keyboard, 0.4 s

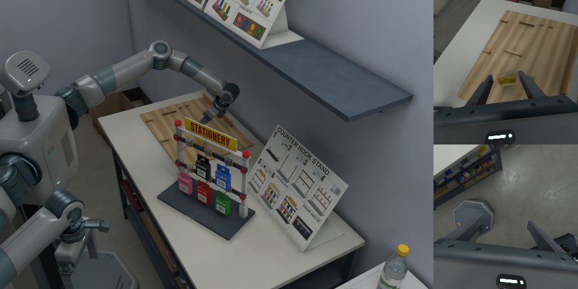R -362 985 723, 0 100 0, -12 0 -99, 128. L -75 1126 1663, -49 82 29, 51 0 86, 74. Base. Camera 1999, 0 60 80, 100 0 0

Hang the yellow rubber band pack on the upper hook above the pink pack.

L> f38
